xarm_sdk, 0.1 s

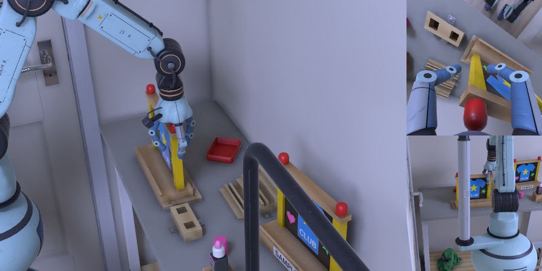R 418 -60 164, 0 0 -100, -1 100 0, 54, tips 0 -35 147, 30 17 146, -30 17 146. Base. Camera 58 -1476 1100, 25 81 -53, 95 -32 -5
arm.set_servo_cartesian([417.6, -60.3, 164.0, -179.9, 0.1, -179.3])
arm.set_gripper_position(324)
arm.move_thumb(0.0, -35.5, 146.5)
arm.move_index(30.2, 17.3, 146.4)
arm.move_middle(-30.3, 17.5, 146.5)
base.move(0.0, 0.0, 0.0)

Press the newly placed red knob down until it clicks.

arm.set_servo_cartesian([416.6, -60.3, 215.0, -179.9, 0.1, -179.3])
arm.set_gripper_position(359)
arm.move_thumb(0.0, -38.2, 146.5)
arm.move_index(32.4, 18.6, 146.4)
arm.move_middle(-33.3, 19.2, 146.4)
